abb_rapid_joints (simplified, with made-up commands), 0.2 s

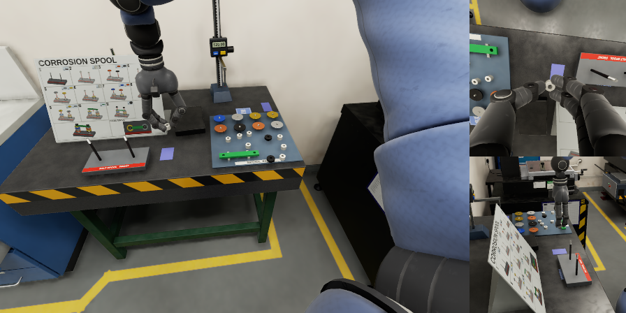R joints 125 22 -118 104 -69 28 93, 738 -50 140, 0 0 -100, 23 97 0, 7, tips 0 -15 176, 15 15 178, -15 14 177. Torso joints 511. Base. Camera 133 -35 531, 67 -27 -69, -38 -93 0
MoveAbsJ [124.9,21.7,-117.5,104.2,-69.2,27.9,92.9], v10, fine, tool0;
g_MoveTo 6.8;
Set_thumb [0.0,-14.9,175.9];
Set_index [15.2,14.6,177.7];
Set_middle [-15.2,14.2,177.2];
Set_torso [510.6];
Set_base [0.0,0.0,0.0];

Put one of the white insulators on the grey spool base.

MoveAbsJ [125.2,17.1,-115.9,100.0,-69.5,30.4,94.5], v300, fine, tool0;
g_MoveTo 0.0;
Set_thumb [0.0,-7.3,172.9];
Set_index [15.2,8.5,175.3];
Set_middle [-15.2,8.5,175.2];
Set_base [0.0,0.1,0.0];
